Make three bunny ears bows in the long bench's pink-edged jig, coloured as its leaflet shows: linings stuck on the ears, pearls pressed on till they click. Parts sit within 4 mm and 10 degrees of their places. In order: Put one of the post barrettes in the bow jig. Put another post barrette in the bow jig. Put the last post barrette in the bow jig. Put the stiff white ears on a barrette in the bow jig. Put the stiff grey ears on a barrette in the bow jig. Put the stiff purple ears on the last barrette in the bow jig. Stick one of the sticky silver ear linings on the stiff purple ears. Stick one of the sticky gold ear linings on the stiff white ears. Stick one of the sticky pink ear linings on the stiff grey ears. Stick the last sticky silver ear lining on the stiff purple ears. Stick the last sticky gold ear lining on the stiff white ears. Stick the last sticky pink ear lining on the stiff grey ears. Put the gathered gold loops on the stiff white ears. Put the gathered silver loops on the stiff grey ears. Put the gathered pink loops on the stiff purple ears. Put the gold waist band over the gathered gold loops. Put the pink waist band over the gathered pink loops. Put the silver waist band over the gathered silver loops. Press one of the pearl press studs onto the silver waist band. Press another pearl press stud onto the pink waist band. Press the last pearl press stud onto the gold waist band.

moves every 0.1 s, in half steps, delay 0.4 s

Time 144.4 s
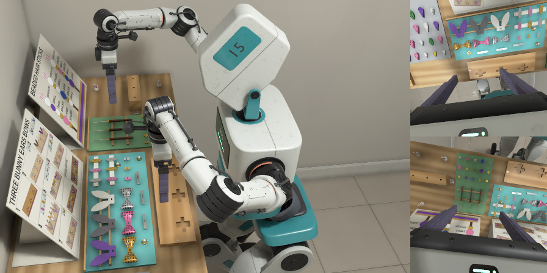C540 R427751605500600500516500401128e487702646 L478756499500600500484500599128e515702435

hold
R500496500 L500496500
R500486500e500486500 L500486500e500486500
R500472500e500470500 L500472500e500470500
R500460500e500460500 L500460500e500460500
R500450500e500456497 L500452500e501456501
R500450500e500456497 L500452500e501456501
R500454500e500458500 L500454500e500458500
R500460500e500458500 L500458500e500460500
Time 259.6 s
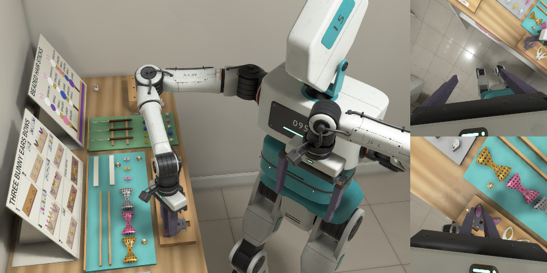C540 R484803493504600495439506579025e464713566 L568723452500600500423500563128e638668429

R500504500
R500504500
R500504500
hold
R499502501
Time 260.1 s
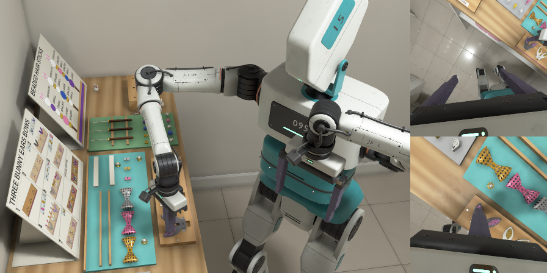C540 R484803493504600495439506579000e464714566 L568723452500600500423500563128e638668429

R500502500
R500502500
R500502500
R500504500
hold
R500506500
hold
R500500500
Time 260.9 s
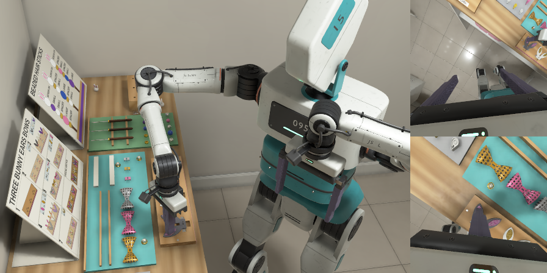C540 R484804493504600495439506579000e464714566 L568723452500600500423500563128e638668429

R500494500
hold
R500496500
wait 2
R499484499503492503531
R494470497506484506500
R486470489506476506500
R476480485507468504500
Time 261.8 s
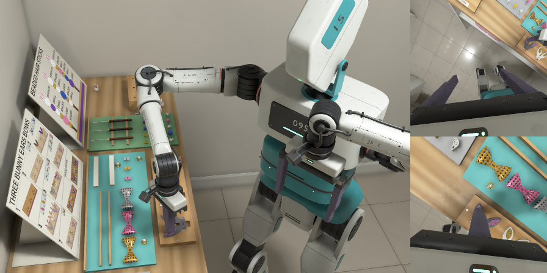C540 R484803493504600495439506579000e464714566 L568723452500600500423500563128e638668429

R467490482504464501500
R466498481501464501500
R464500480499466501500e502494483
R464500480500466500500
R463500481500464500500
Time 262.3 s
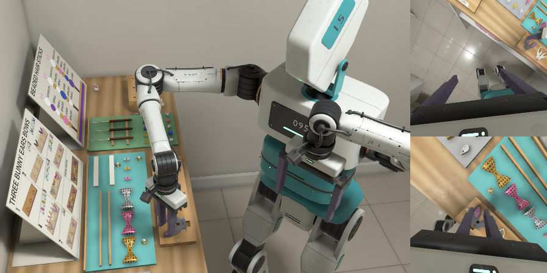C540 R480797491500600500426501567031e464711562 L568723452500600500423500563128e638668429

R464500480500464500500
R464500480499466501500
R464500480499464501500
R464500480500464500500
R464500480500466500500
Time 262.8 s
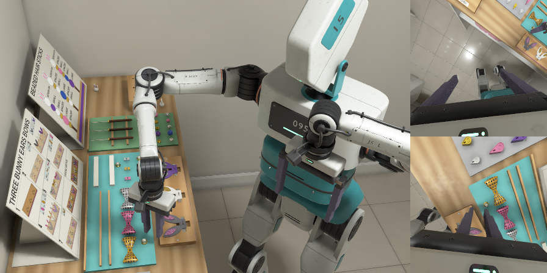C540 R470797486500600500407500538031e465711558 L568723452500600500423500563128e638668429

R467502480499466501500
R466504481499466501500
R471510484500472500500
R479516488500482500500
R489516495499492501500
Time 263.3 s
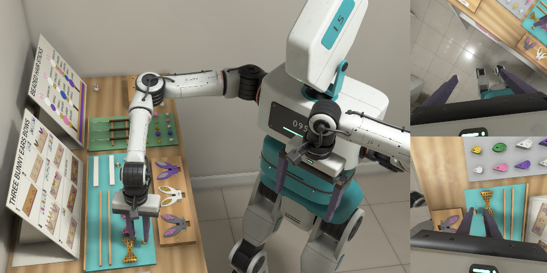C540 R460797480500600500400500505031e466712553 L568723452500600500423500563128e638668429

R496512499499498501500
hold
R500502500
hold
hold
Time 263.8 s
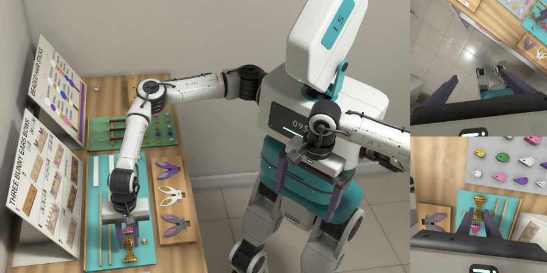C540 R454800476500600500401500484031e467715548 L568723452500600500423500563128e638668429

R500516500
R501530501500498500500
R501532501
R500524500
R500514500
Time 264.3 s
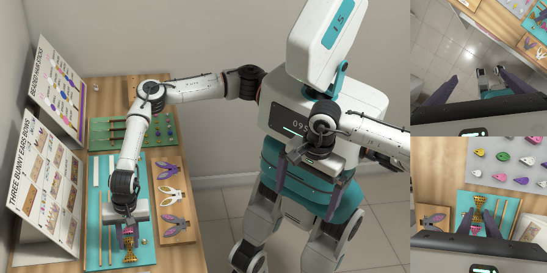C540 R454802476500600500401500484031e467715548 L568723452500600500423500563128e638668429

hold
hold
R500500500500500500469
hold
hold
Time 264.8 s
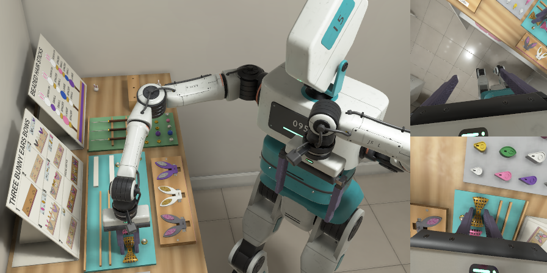C540 R454807476500600500402500483031e467718547 L568723452500600500423500563128e638668429

hold
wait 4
R501478501
R504456507
R516446529
R532452556e486466561 Le499500499
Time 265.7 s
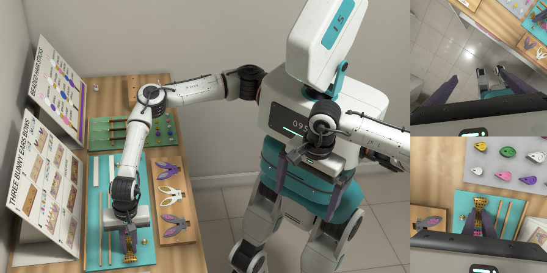C540 R454807476500600500402500483017e467718547 L568723452500600500423500563128e638668429

R544470575
R551490585
R553500589
R554502591
R554502591501502499500
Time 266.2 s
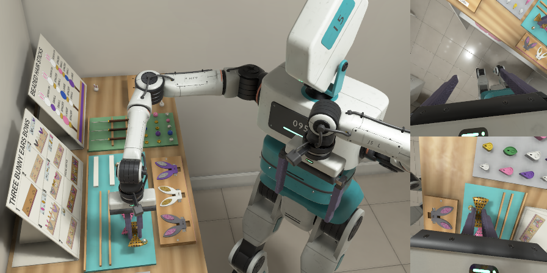C540 R459796485499600499402499483017e465712556 L568723452500600500423500563128e638668429

R554500591
R554500591
R551502588e523500577
R548504580
R544504570
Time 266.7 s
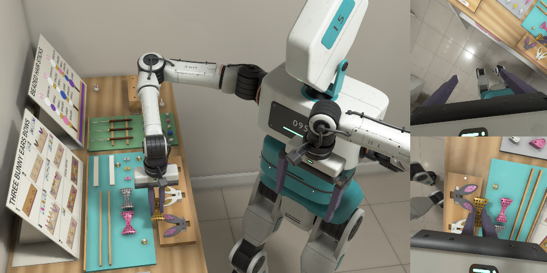C540 R474796509499600499401499483017e465711580 L568723452500600500423500563128e638668429

R531512552
R518518531
R507516513
R503512503
hold
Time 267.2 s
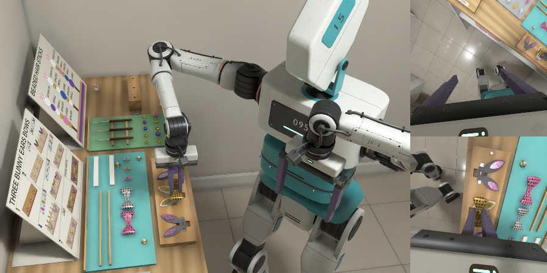C540 R487796531499600499401499483017e471712602 L568723452500600500423500563128e638668429

hold
hold
R499506499
R499514499500502500500
R500516500
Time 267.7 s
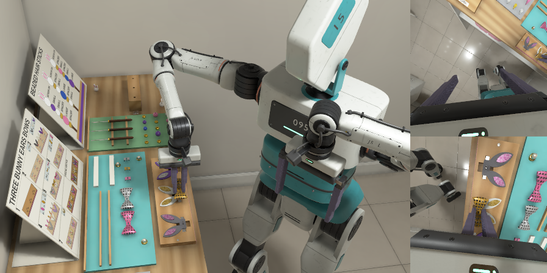C540 R489800533500600500401500483017e473713605 L568723452500600500423500563128e638668429

R500514500
R500514500
R500514500
R500510500
hold
hold
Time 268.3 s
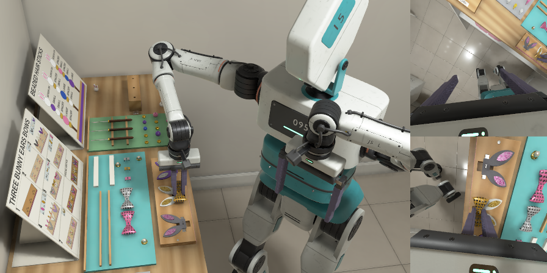C540 R488803533500600500401500484017e472714604 L568723452500600500423500563128e638668429

R500502500500500500512
hold
hold
hold
hold
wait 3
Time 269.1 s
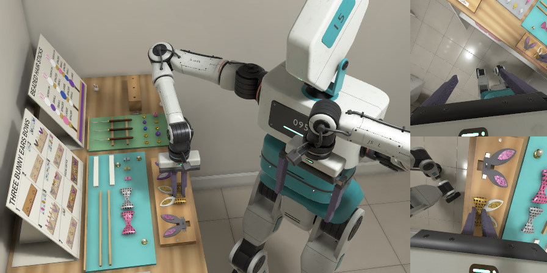C540 R488804533500600500401500484017e472714603 L568723452500600500423500563128e638668429

R497480500
R490462499500500500503
R462462494
R428474492
R408488489
R401496488
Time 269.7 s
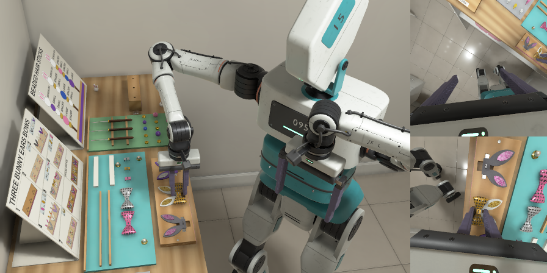C540 R488802533500600500401500484029e472714603 L567723452500600500423500563128e638668429

R399498487500498500500
R402500487
R411502489
R423504490e488492472 Le501500501
R446512493
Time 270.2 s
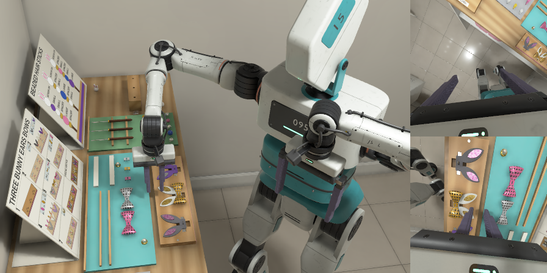C540 R466797530500600500401500484031e472713604 L568723452500600500423500563128e638668429

R466514495
R486516500
R497512500
R500506500
R500502500
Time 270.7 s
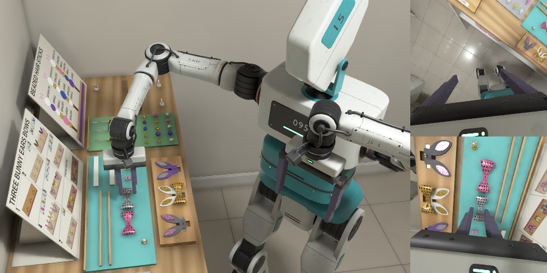C540 R446798528501600500401501483031e469712597 L568723452500600500423500563128e638668429

hold
hold
R501516501
R503530503500498500500
R501532501
R500524500
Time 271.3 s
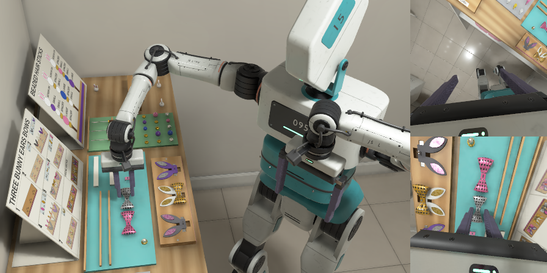C540 R445800528500600500401500483031e469712596 L568723452500600500423500563128e638668429

R500514500
hold
hold
R500500500500500500469
hold
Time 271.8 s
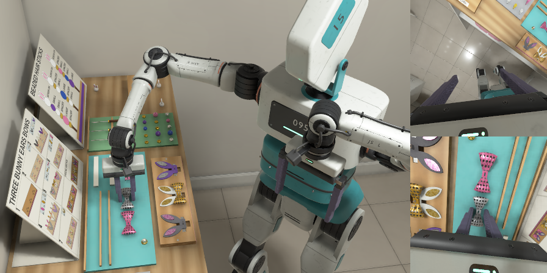C540 R445807528500600500402500483031e468714595 L568723452500600500423500563128e638668429

hold
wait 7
R501478499
R507458496
R529448484
R556450470
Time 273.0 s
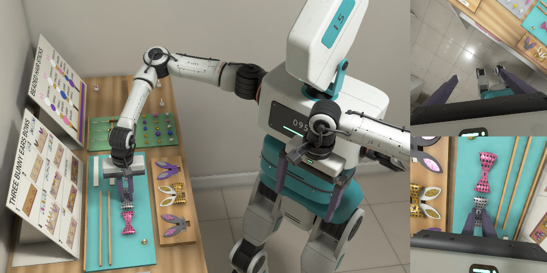C540 R445807528500600500402500483017e468714595 L568723452500600500423500563128e638668429

R575468459
R587492453
R591500451e488492455
R591500451e487488447
R591500451
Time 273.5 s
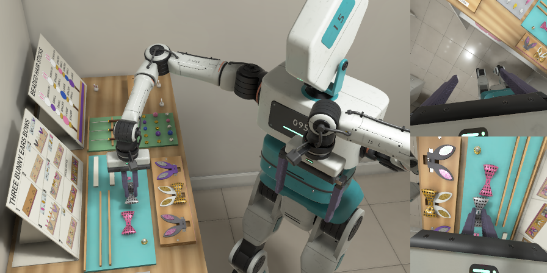C540 R452797525500600500402500483017e469712596 L568723452500600500423500563128e638668429

R589500453
R581502456
R571506463499502499500
R552510472
R529516484
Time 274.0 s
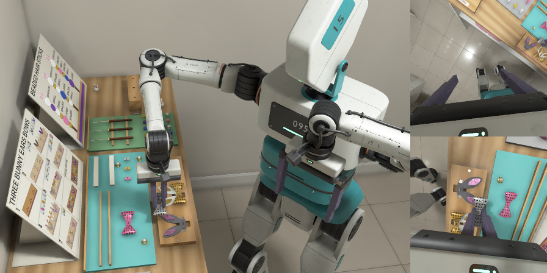C540 R476796511499600500402499483017e465710583 L568723452500600500423500563128e638669429

R513516493
R503512497
R500506500
hold
hold
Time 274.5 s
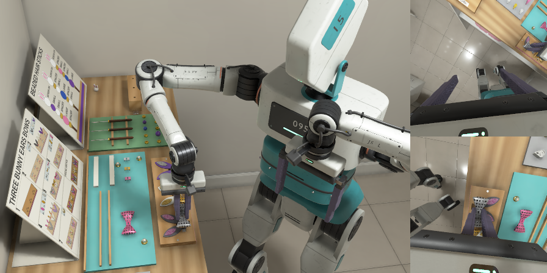C540 R493798503500600500401500483017e464711569 L568723452500600500423500563128e638668429

R500508500500498500500
R500514500
R500516500
R499516499
R500516500
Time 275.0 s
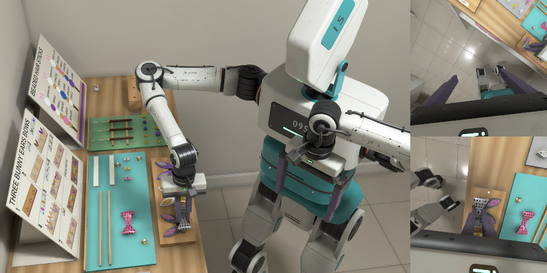C540 R493799502500600500401500483017e464712569 L568723452500600500423500563128e638668429

R499514501
R499508501
R500502500
hold
hold
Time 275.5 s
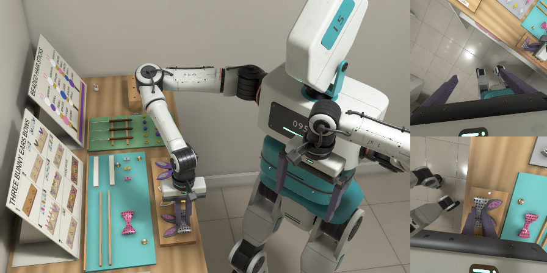C540 R493804502500600500402500483017e464714568 L568723452500600500423500563128e638668429

R500502500500500500512
hold
hold
hold
hold
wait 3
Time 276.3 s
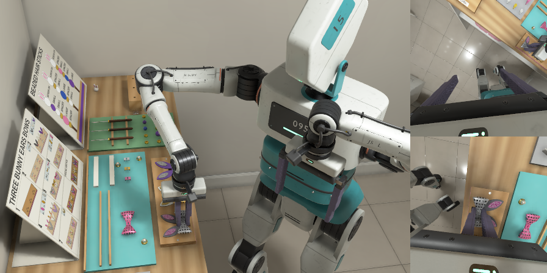C540 R493804502500600500402500483023e464714568 L568723452500600500423500563128e638668429

R499482501
R492462500500500500503
R460462498
R428474497e501484525
R407486499e502488521
R400496501
R400500501
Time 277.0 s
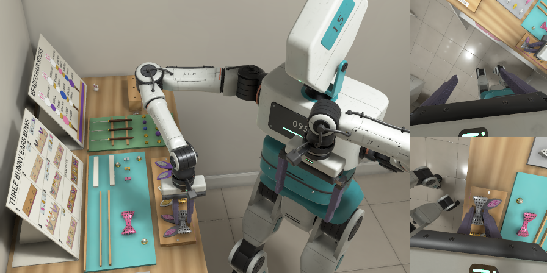C540 R491799502500600500402500482029e464712570 L568723452500600500423500563128e638668429

R401500499
R408502501
R422504500
R446510498
R469516498
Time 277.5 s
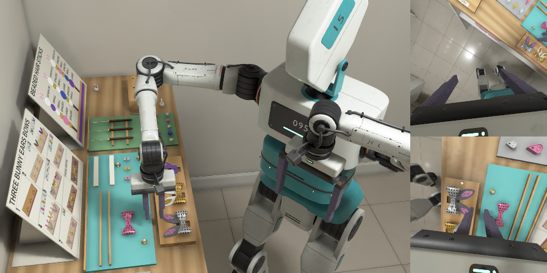C540 R465797502501600500402500483032e464711575 L568723452500600500423500563128e638668429

R486516500501502501500
R497512500
hold
R500502500
hold
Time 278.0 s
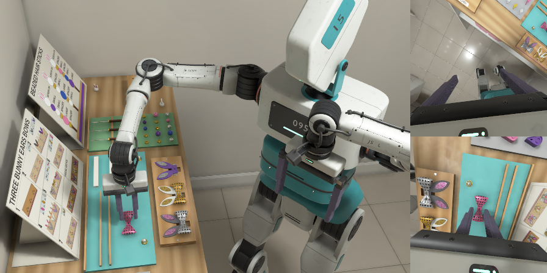C540 R450799502501600500402500483032e464712573 L568723452500600500423500563128e638668429

hold
R500516500
R501530501500498500500
R501532501
R500524500
R500512500
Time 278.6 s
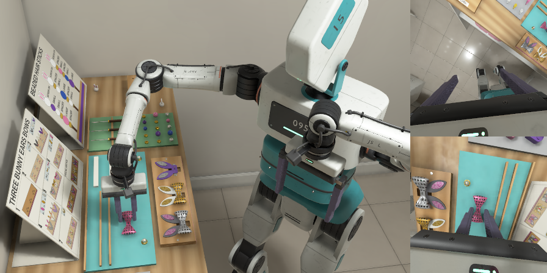C540 R449801502500600500401500483032e464713573 L568723452500600500423500563128e638668429

R500504500
hold
R500500500500500500468
hold
hold
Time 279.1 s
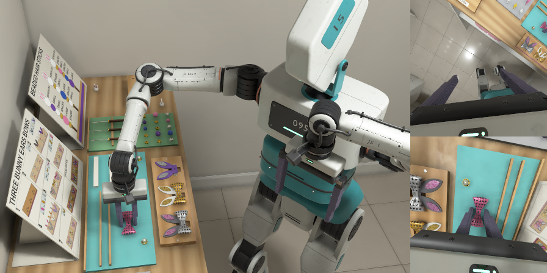C540 R450807502500600500402500483032e464715572 L568723452500600500423500563128e638668429

hold
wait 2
R501478501
R504456507e499478518
R516446532e504474545
R532452562e509480572
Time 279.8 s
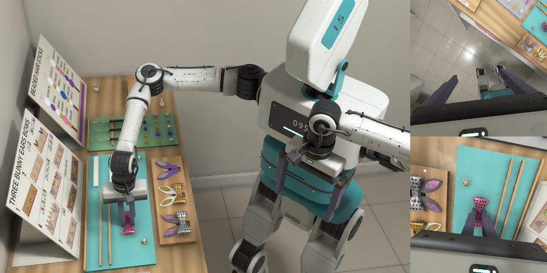C540 R450807502500600500402500482017e464715572 L568723452500600500423500563128e638668429

R544470581
R550492592
R552500596
R552502596501502499500
R553502595
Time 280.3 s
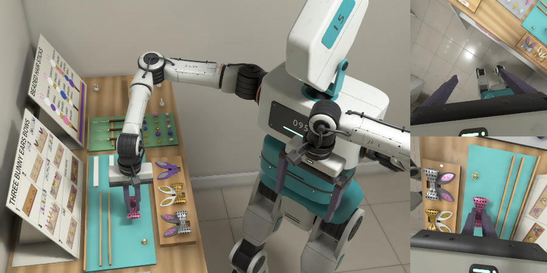C540 R456796514499600500402499482017e466711587 L568723452500600500423500563128e638668429

R553500595
R550500595
R549500594e578516589
R549502588
R543504577
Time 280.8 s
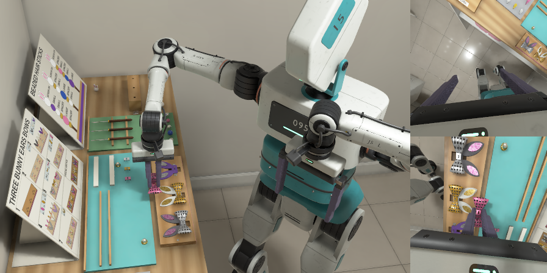C540 R469796538499600500401499483017e475713609 L568723452500600501423500563128e638668429

R530512556
R518518534
R509518517
R504512504
R500506500
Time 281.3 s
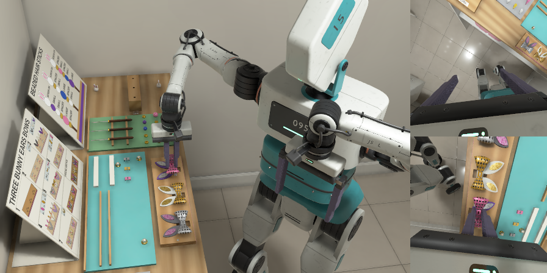C540 R482796561499600500401499483017e497716632 L568723452500600500423500563128e638668429

hold
hold
hold
R500506500
R500512500
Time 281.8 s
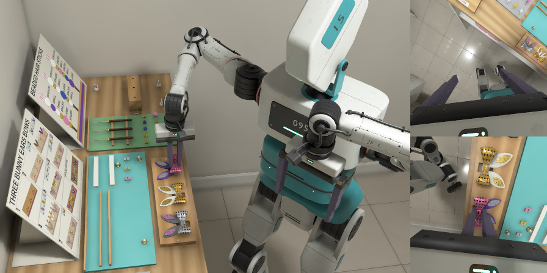C540 R483800564500600500401500483017e501716635 L568723452500600500423500563128e638668429

R499516499e499506501
R499516499
R500514500
R501514501
hold
R500502500
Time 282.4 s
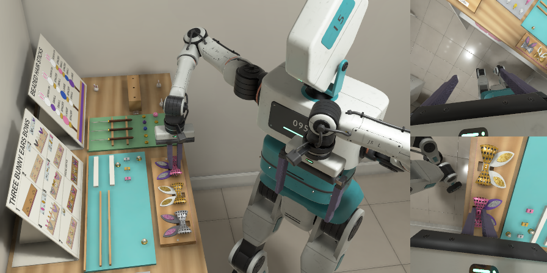C540 R483802564500600500401500483017e500716635 L568723452500600500423500563128e638668429

hold
hold
R500502500500500500512
hold
hold
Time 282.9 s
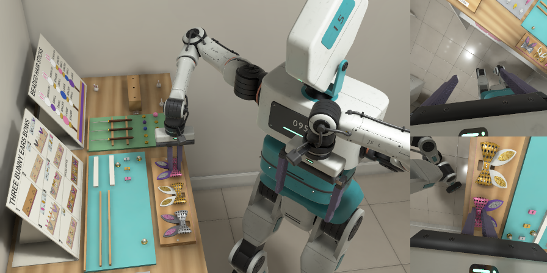C540 R483804564500600500401500483017e500716634 L568723452500600500423500563128e638668429

hold
hold
hold
hold
hold
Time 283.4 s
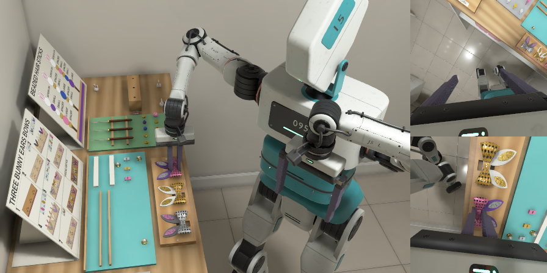C540 R484804564500600500401500483029e500716634 L568723452500600500423500563128e638668429

R499482499500500500503
R492462500
R462462499
R426474499
R407488499
R401496499e467502477
R400500501e463506470
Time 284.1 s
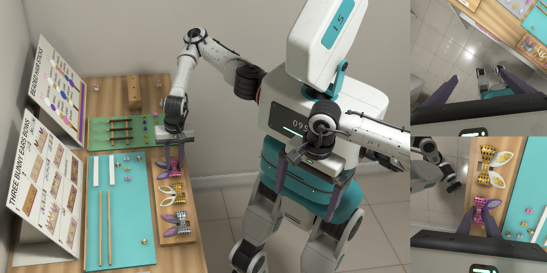C540 R483800564500600500401500483032e501716635 L567723452500600500423500563128e638668429

R401502499
R409504499
R424508499
R449516501
R473522502
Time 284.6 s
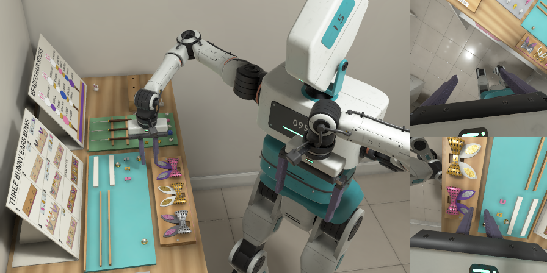C540 R458797564501600500401501483032e493716629 L568723452500600500423500563128e638668429

R490518502
R497512500
hold
R500502500
hold
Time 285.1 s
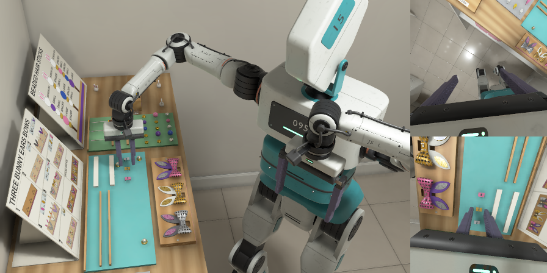C540 R441800564500600500401501483032e485715622 L568723452500600500423500563128e638668429

hold
R503512500
R504524501
R501524501
R500518500
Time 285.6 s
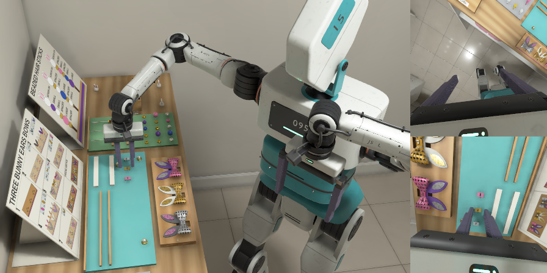C540 R441802564500600500401500483032e485715622 L568723452500600500423500563128e638668429

R500510500
hold
hold
R500500500500500500468
hold
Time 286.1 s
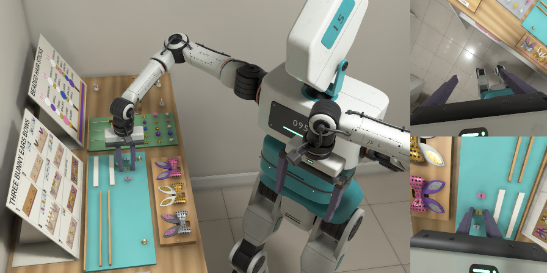C540 R441807564500600500401500483032e484715621 L568723452500600500423500563128e638668429

hold
hold
hold
hold
hold
hold
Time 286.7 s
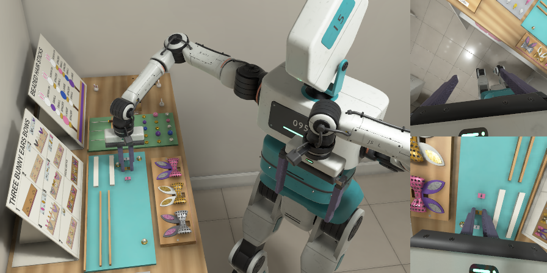C540 R441807564500600500401500483019e484715621 L568723452500600500423500563128e638668429

R501478499
R507456496
R529448481
R556452462
R575470450
R586490444
R588500443
R588502443
